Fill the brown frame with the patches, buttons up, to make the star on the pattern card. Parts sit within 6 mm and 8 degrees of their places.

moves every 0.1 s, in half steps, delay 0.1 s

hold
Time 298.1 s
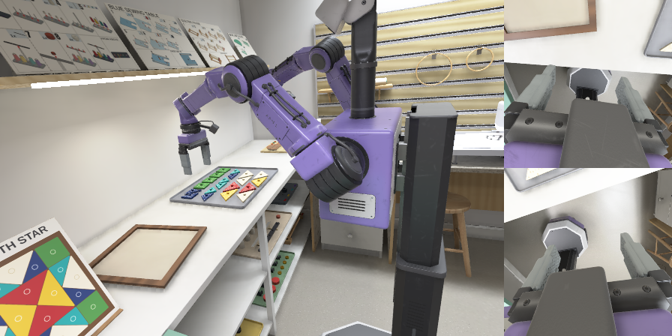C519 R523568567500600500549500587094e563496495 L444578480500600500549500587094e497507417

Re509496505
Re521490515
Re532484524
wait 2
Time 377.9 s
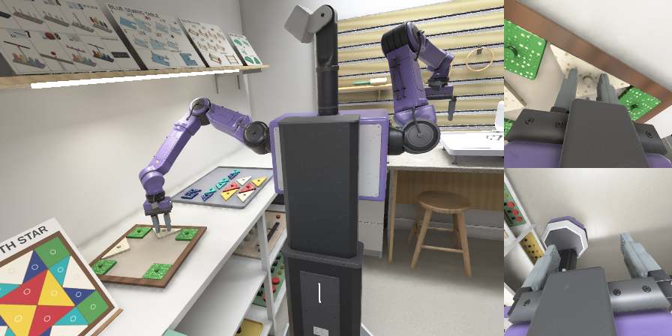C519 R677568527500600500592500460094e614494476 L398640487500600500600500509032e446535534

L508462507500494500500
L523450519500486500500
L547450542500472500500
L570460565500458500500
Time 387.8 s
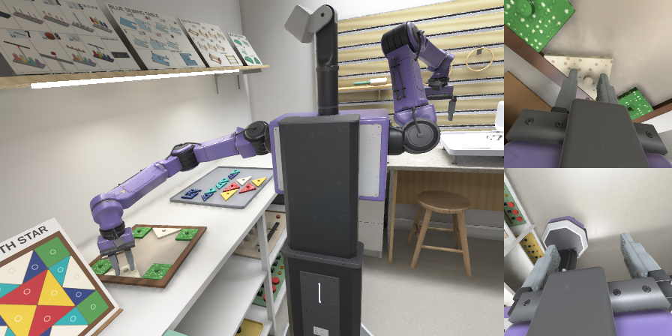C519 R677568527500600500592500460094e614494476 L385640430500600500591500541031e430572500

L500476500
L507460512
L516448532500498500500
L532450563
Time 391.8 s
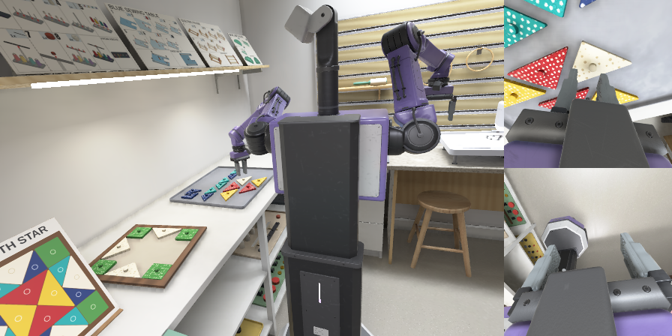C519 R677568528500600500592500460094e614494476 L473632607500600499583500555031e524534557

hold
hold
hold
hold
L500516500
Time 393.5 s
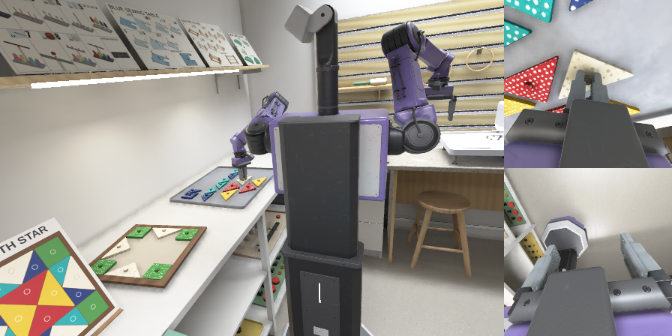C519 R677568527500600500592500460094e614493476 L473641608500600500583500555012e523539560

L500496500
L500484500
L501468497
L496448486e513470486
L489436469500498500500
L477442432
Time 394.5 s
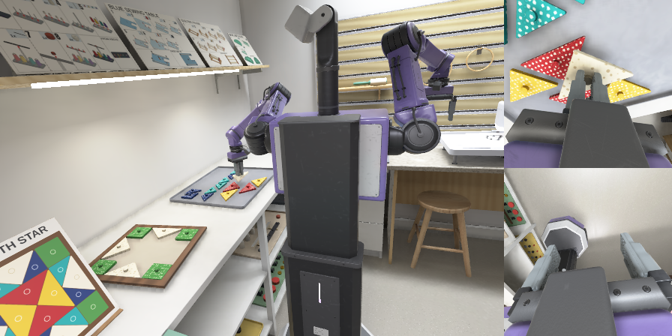C519 R677568527500600500592500460094e614494476 L469630596500600501583500556013e525528554

L449500352497494499500e483466487
L449500352e474470492
L449500352500496500500e466472494
L448500350498496501500e458476499
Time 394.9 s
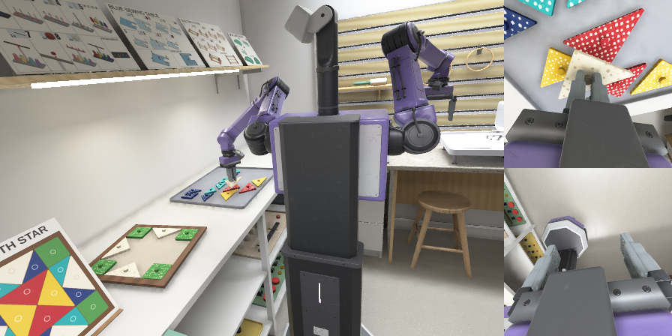C519 R677568528500600500592500460094e614494476 L461629574500600500581499558012e523523552

L449500352498494501500e450480501
L449500352498494501500e440484505
L449500352e431490508
L449500352498494501500e420496509
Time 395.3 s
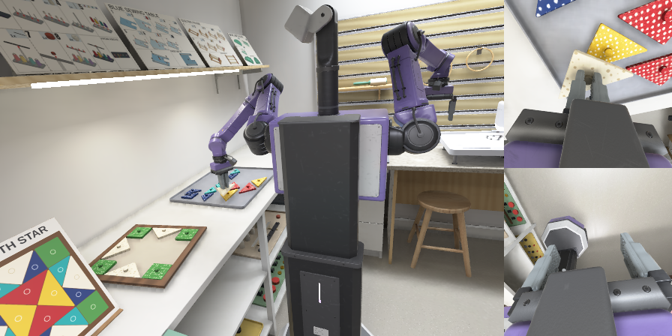C519 R677568527500600500592500460094e614494476 L454629555500600501580499560012e516519552

L449500352e409502511
L449500352498494501500e399508510
L449500352e390514506
L450500351498496501500e383518501
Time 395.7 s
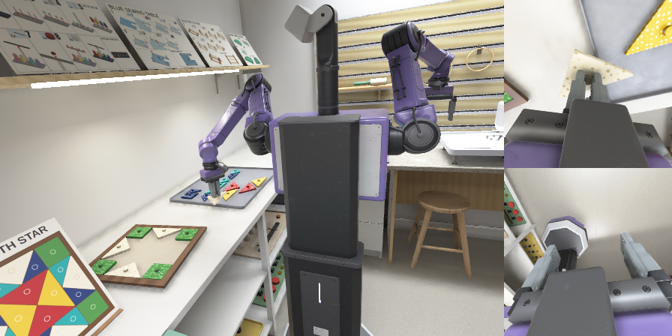C519 R677568527500600500592500460094e614493476 L445629530500600501578499562012e503518553

L450500351498496501500e374526494
L450500351498494501500e367534487
L450500351e364540477
L450500351498494501500e363546466
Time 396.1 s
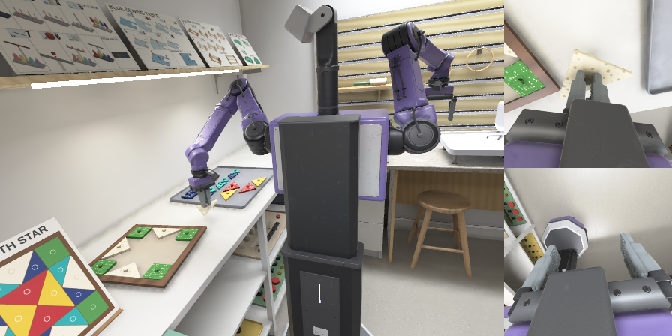C519 R677568527500600500592500460094e614494476 L438629508500600501577499564012e484521553

L450500351e364550457
L452500350498496501500e367556446
L452500350498496501500e372562435
L454500349498496501500e381566426
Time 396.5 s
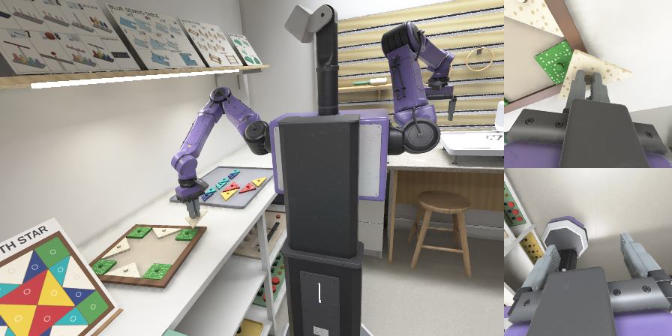C519 R677568528500600500592500460094e614493476 L430629486500600501575499566012e464528547

L455502350498496501500e389576421
L459508362498496501500
L465514379498496501500
L475524413
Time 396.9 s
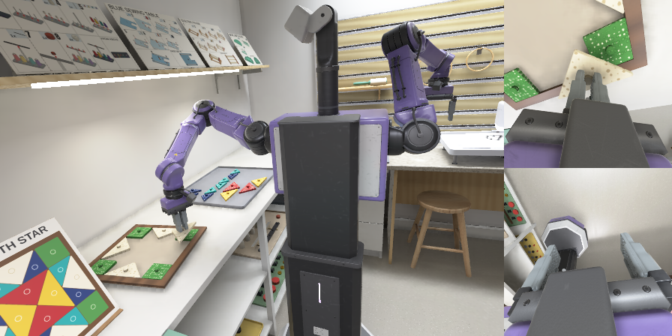C519 R677568527500600500592500460094e614494476 L423629464500600501574499568012e446539536

L484530445
L491526473
L497518490
L499510498
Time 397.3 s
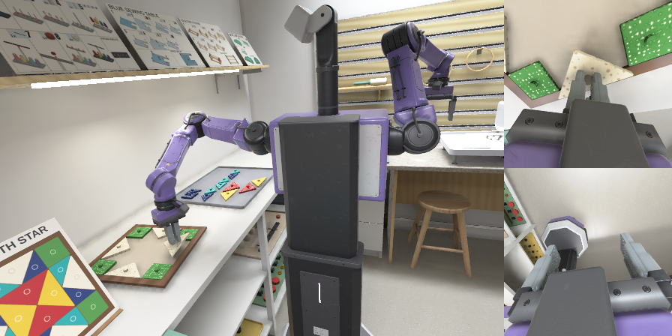C519 R677568527500600500592500460094e614494476 L420633453500600500573500569012e439547528

hold
hold
hold
L499510498
L499520498
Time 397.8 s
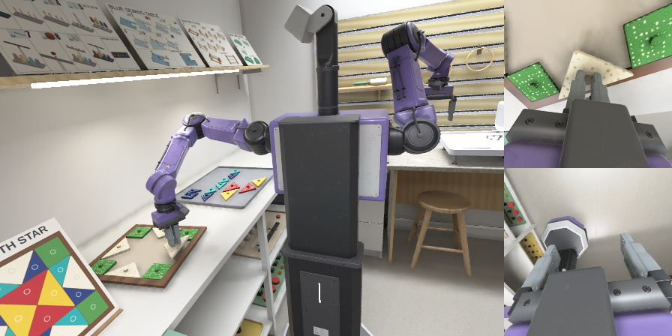C519 R677568527500600500592500460094e614494476 L420635452500600500573500569012e438547528

L499528498
L499530498
L502526499
L503520498
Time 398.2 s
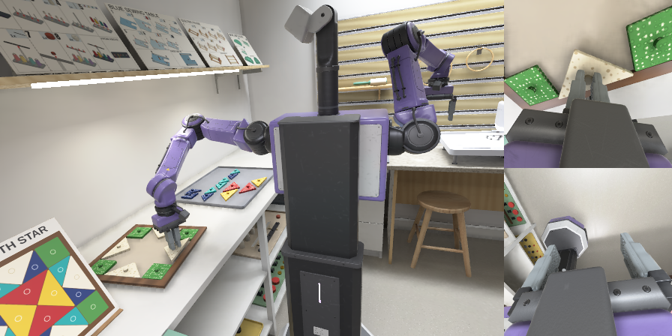C519 R677568527500600500592500460094e614494476 L419638452500600500573500569012e437549527

hold
L503504498
hold
hold
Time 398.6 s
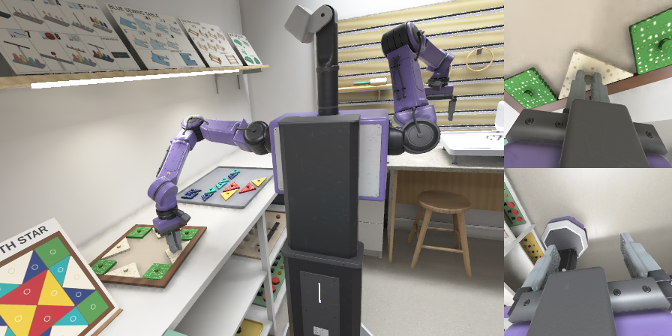C519 R677568527500600500592500460094e614494476 L420640452500600500573500569012e437550526

L502502499
L502502499500500500519
hold
hold
hold
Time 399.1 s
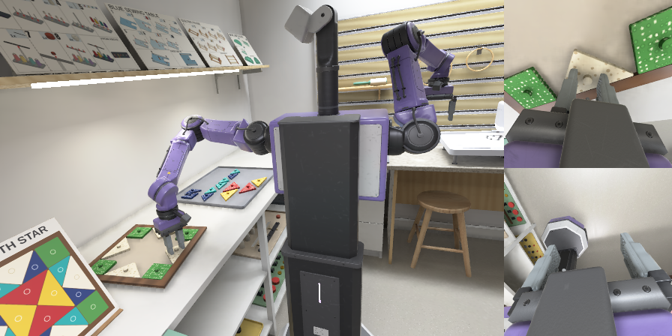C519 R677568527500600500592500460094e614494476 L420640452500600500573500569031e437550526

L500496500
L500484500
L500468504
L497454523500494500500
L496448549500488500500
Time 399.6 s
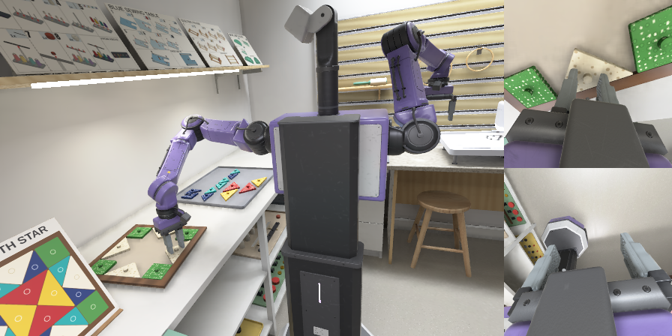C519 R677568527500600500592500460094e614494476 L420639452500600500573500569031e437549527

L490454587500480500500
L488468618500474500500
L485480641500470500500
L484492652502466499500
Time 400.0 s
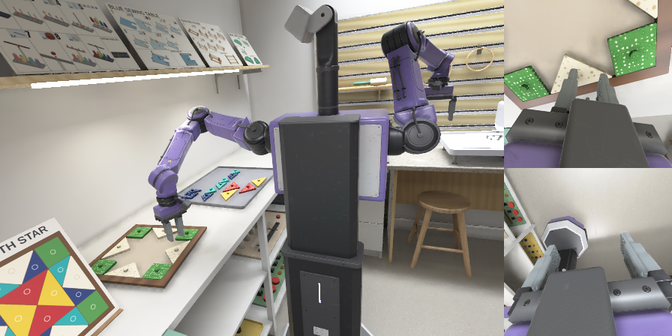C519 R677568527500600500592500460094e614494476 L419632462500600500567501574031e444541534

L484496655502466499500
L484498655502466499500
L484500655500466500500
L485500657500466500500
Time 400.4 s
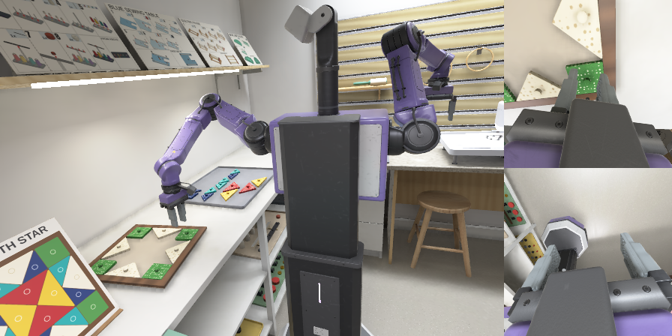C519 R677568527500600500592500460094e614494476 L416631485500600500553500585031e457531543

L485500657500466500500e575478537
L485498657502466499500e568486534
L485500657502464499500
L485500657502464499500
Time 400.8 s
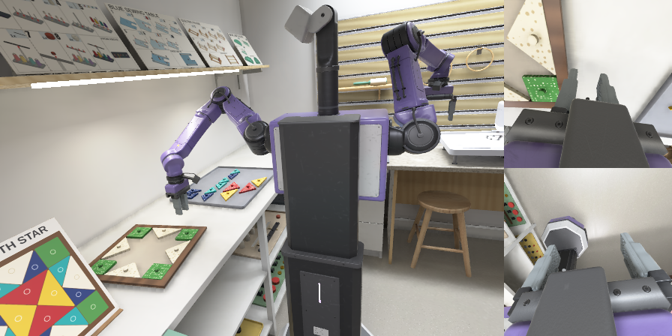C519 R677568527500600500592500460094e614494476 L414631508500600499537501593031e468527549

L483500658500464500500
L485500657501466502500e542512524
L485500657501466502500e535518524
L485500657503466501500e527524523
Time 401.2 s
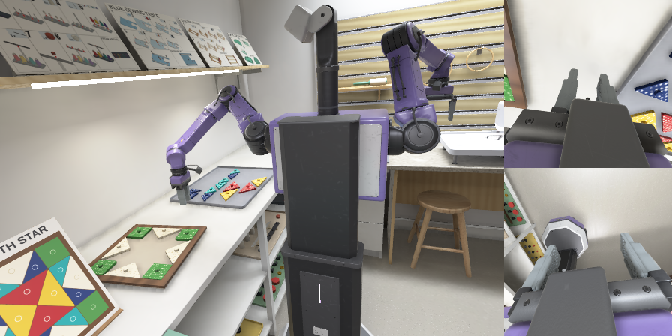C519 R677568527500600500592500460094e614494476 L411631532500600499519501598031e476527553

L485500657502464499500e518528519
L484500655502464499500e510532517
L485500657500464500500e503538517
L484500655501466502500e495540515
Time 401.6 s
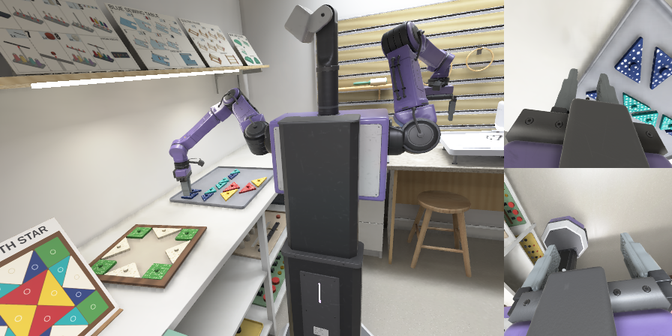C519 R677568527500600500592500460094e614494476 L409631552500600500504500600031e480531557

L486502642501468502500e488540511
L487506625503472501500e482542508
L489510597503478501500e481540507
L493512571503484501500
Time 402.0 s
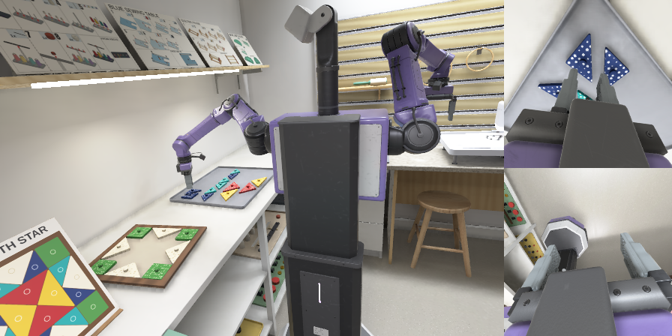C519 R677568528500600500592500460094e614494476 L407631578500600499484501599031e479537559

L495510542
L497508523
L499504510502496499500
hold
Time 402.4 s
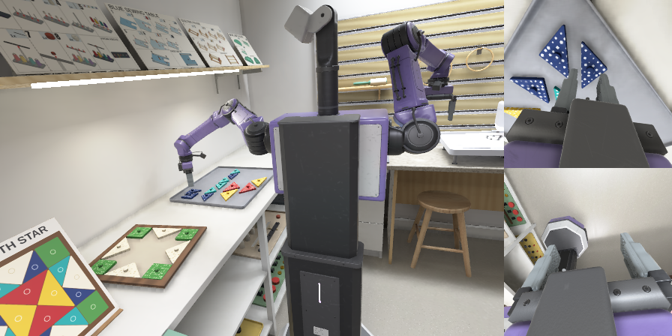C519 R677568528500600500592500460094e614494476 L406633587500600500478500597031e477541559

L500502500500498500500
hold
hold
hold
L500514500
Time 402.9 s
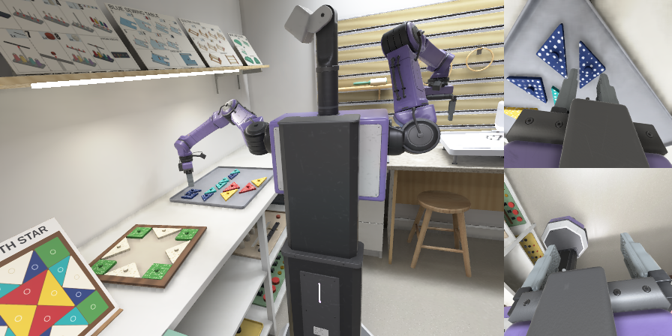C519 R677568528500600500592500460094e614494476 L406633587500600500477500597031e476542559

L500528500
L500540500
L500540500
L500530500
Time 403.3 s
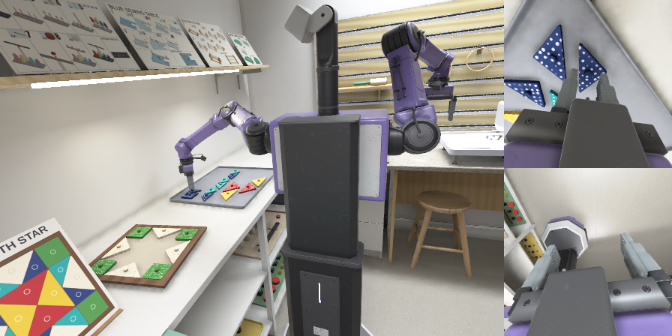C519 R677568527500600500592500460094e614494476 L406637587500600500476500597031e475544559

L500520500
L500510500
hold
L500502500
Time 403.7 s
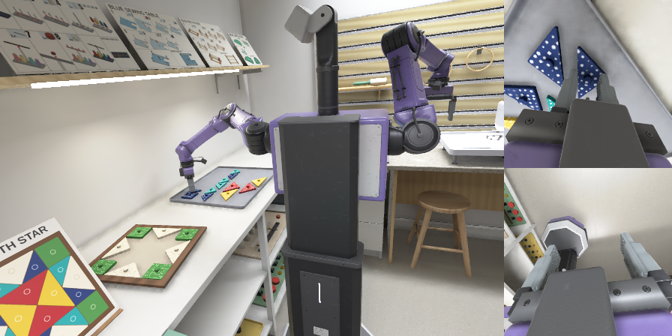C519 R677568527500600500592500460094e614494476 L406640587500600500477500597031e475546560

L500502500500500500468
L500500500
hold
hold
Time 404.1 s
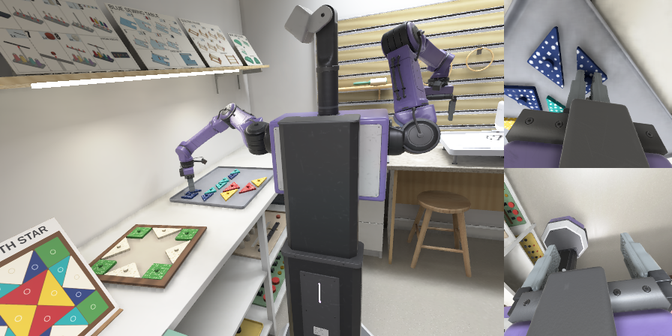C519 R677568527500600500592500460094e614494476 L406641587500600500476500597012e474546560

L500498500
L500484500
L501468497500502500500
L496448486500506500500
L491436468500512500500e513460495
L480442433500524500500
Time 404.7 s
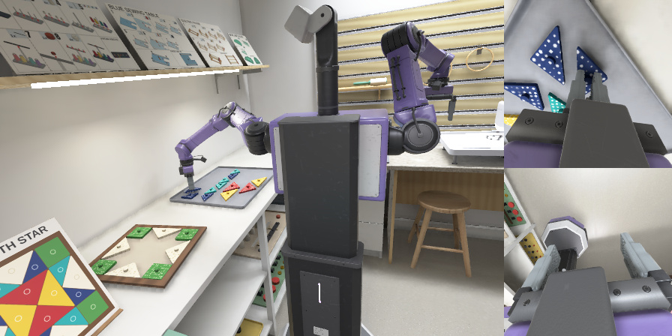C519 R677568528500600500592500460094e614494476 L406638587500600500477500597012e475544559

L471456399500536500500
L462474372500546500500
L459488357499550498500e470470476
L458496351499552498500e464478474
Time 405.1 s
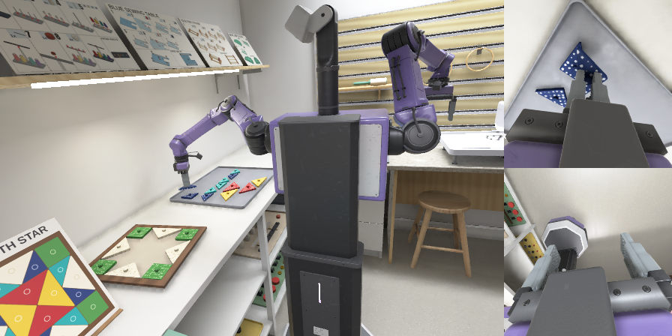C519 R677568528500600500592500460094e614494476 L403630577500600500489500599012e475537557

L458498351497552499500e459486473
L458500351498552501500e452488470
L458500351498552501500e449492467
L458500351500552500500e445498465
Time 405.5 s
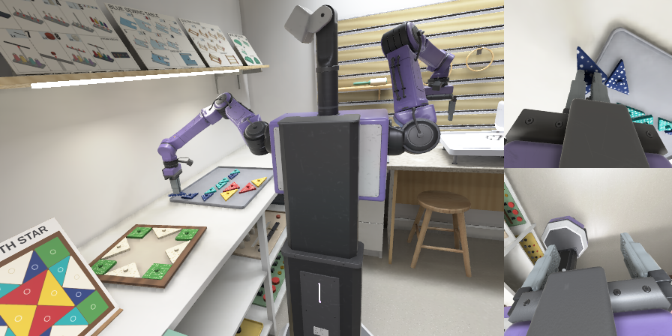C519 R677568528500600500592500460094e614494476 L395629553500600500519500598012e469533553

L457500349500554500500e441504462
L458500351500554500500
L458500351498554501500
L458500351498552501500
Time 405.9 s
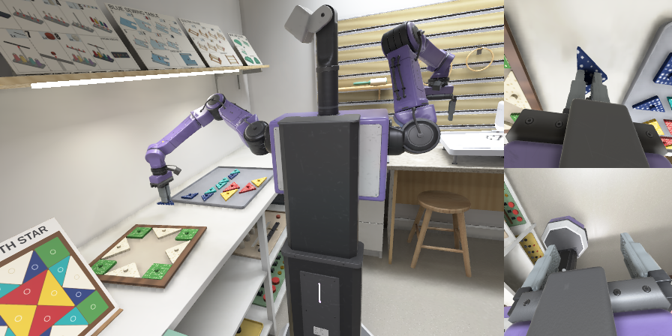C519 R677568527500600500592500460094e614494476 L389629530500600501545499589012e460533547

L458500351498552501500
L458500351500552500500
L457500349500554500500
L457502349500554500500e435554440
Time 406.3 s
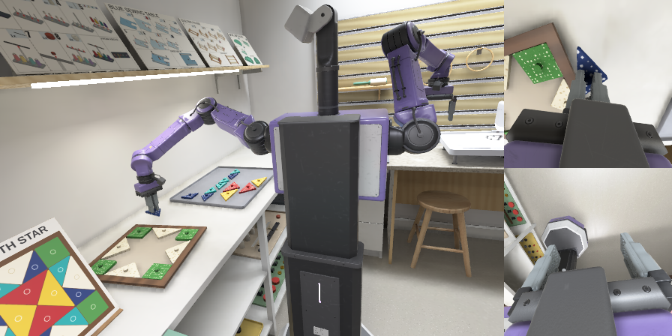C519 R677568527500600500592500460094e614493476 L382629508500600500568500574012e450536540

L457504354498552501500
L461508365499548503500
L467514383499542503500
L476524415499530503500
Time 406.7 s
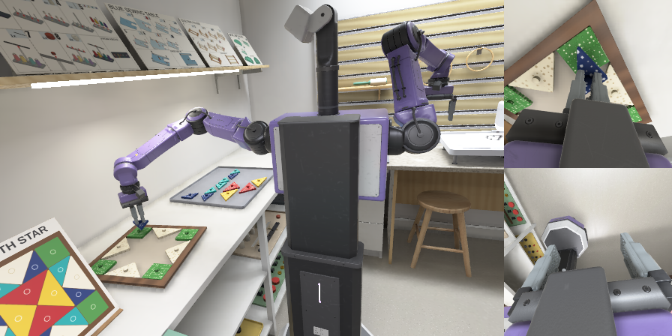C519 R677568527500600500592500460094e614493476 L376629486501600500585499552012e440545530

L485530446498520501500
L492528475
L497518490
L498510497
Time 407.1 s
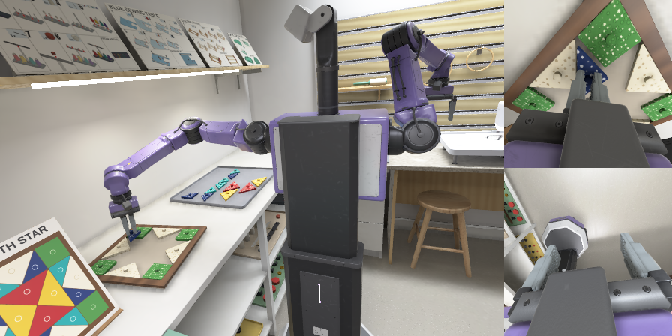C519 R677568527500600500592500460094e614493476 L372633475500600500592500540012e436552524

hold
hold
hold
hold
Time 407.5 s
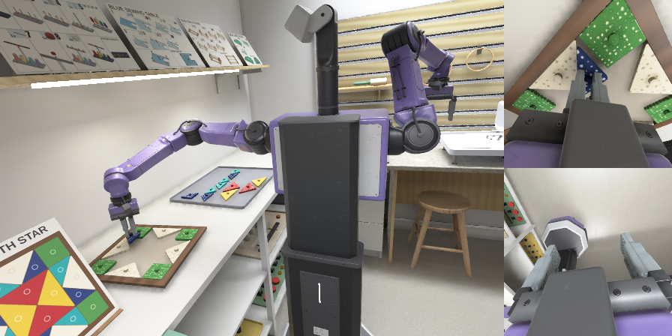C519 R677568527500600500592500460094e614493476 L372635475500600500592500540012e435552523

L503510501
L504518500
L504526500
L503528501
L496524505
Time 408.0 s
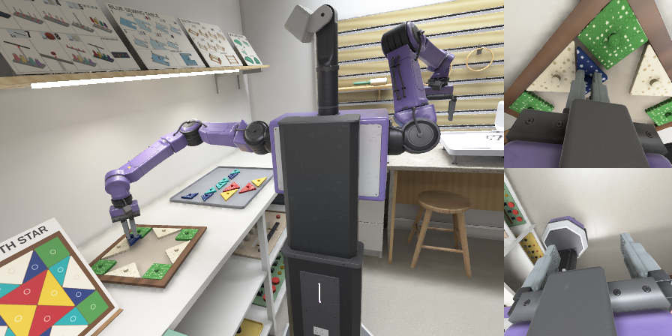C519 R677568527500600500592500460094e614493476 L373637475500600499592500540012e435553523

L491520508
L490512506
L493506504
hold
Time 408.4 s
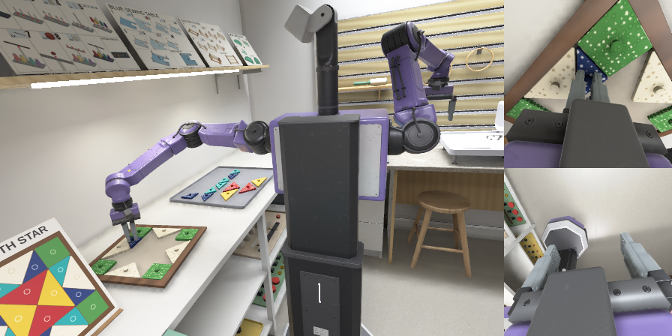C519 R677568527500600500592500460094e614493476 L372640476500600499592500540012e435554522

hold
hold
L500500500500500500519
hold
hold
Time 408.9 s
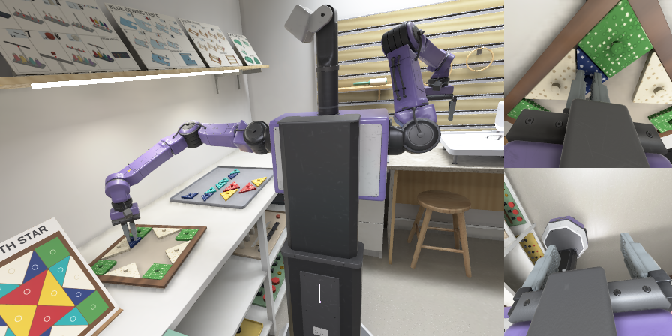C519 R677568527500600500592500460094e614493476 L371640476500600500592500540014e434555522

L500500500
L500492500
L500478500
L506462510500498500500
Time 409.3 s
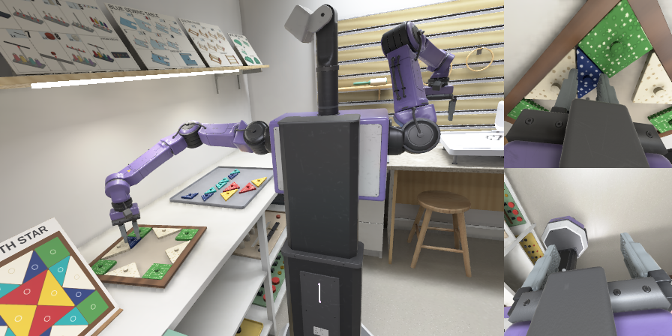C519 R677568527500600500592500460094e614493476 L371640476500600500592500540031e434555522

L515450530500494500500
L531450561500490500500
L549460592500484500500
L564474618502482499500
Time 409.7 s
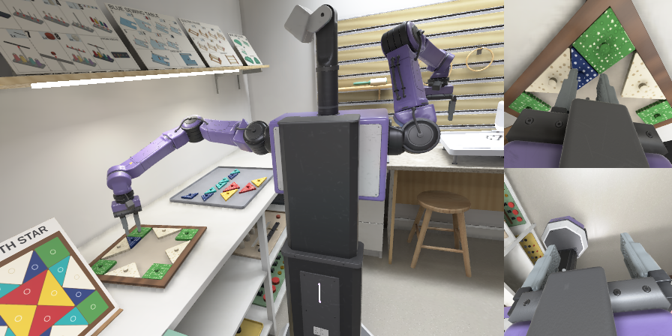C519 R677568527500600500592500460094e614493476 L374633481500600499590501543031e437550526

L572488632502480499500
L575496637502480499500
L574500640499478498500
L574500640499478498500
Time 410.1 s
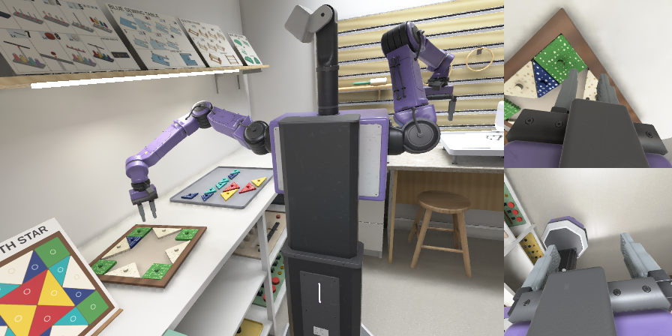C519 R677568527500600500592500460094e614493476 L384631500499600500586500552031e446538537

L575500641499478498500
L577500640501478497500e587466554
L576500639502478499500e587474551
L576500639502478499500
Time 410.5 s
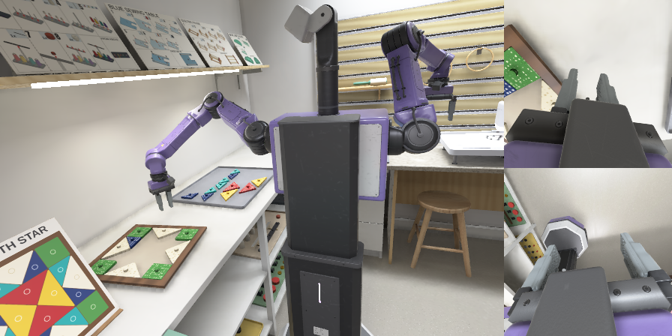C519 R677568527500600500592500460094e614493476 L393631518500600500580501560031e459531545

L576500639500480500500
L576500639499480498500
L573500638499480498500e582494533
L573500638502478499500e580500530
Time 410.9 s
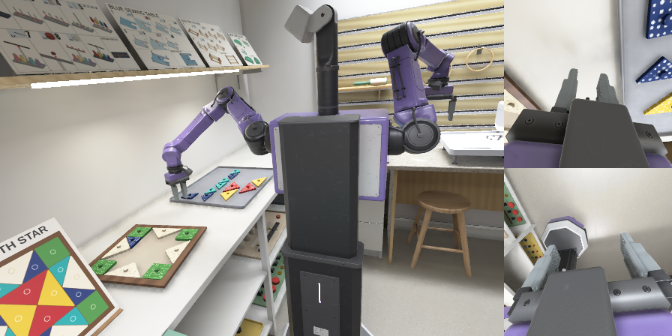C519 R677568527500600500592500460094e614493476 L406631542500600500572501570031e473528552

L573500638502478499500e579504528
L574500640502478499500e574506524
L574500640500478500500e568510521
L574500640500478500500e564514518
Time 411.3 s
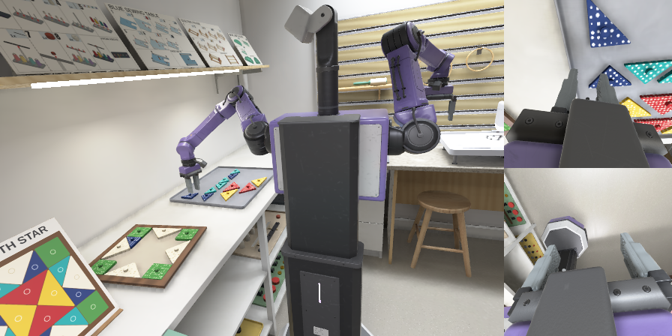C519 R677568528500600500592500460094e614494476 L417631563500600500563500578031e485528557

L576500639502478499500e558518517
L575500637502478499500e553522516
L573500638502478499500e546526515
L573500638500478500500e539530515
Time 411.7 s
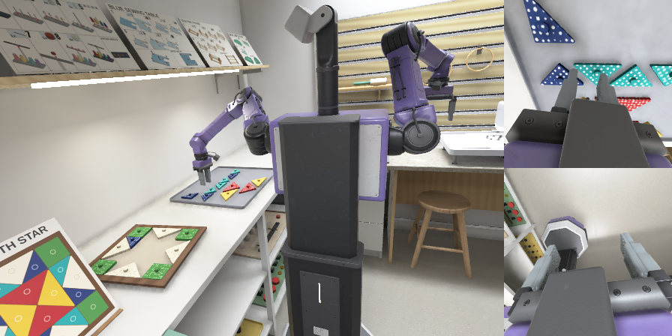C519 R677568528500600500592500460094e614494476 L428631583500600500554500584031e494531560

L574500640502478499500e531534514
L572502632502480499500e522538515
L565504620502482499500e515540514
L553506599500484500500
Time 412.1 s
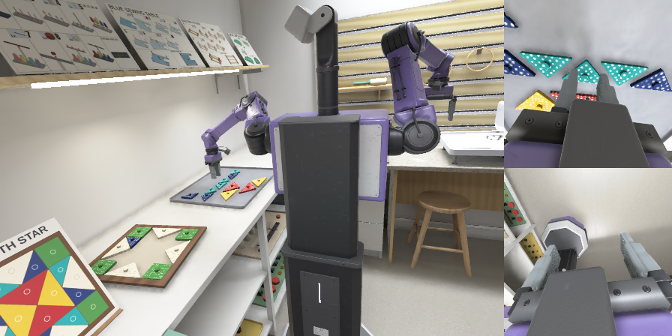C519 R677568528500600500592500460094e614494476 L439631604500600500544500590031e499536562

L541510575500488500500
L527512551
L515512530502496499500
L508508514
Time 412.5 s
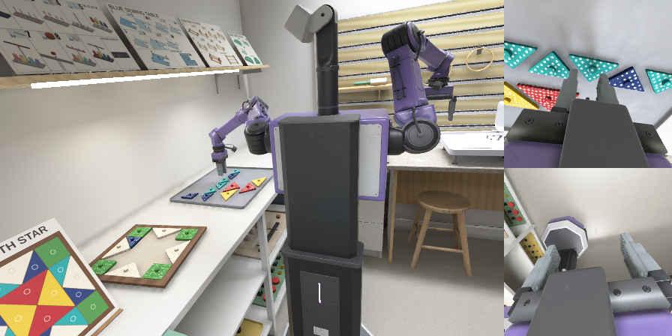C519 R677568528500600500592500460094e614493476 L445632615500600499539501592031e500541564

hold
hold
hold
L498516501
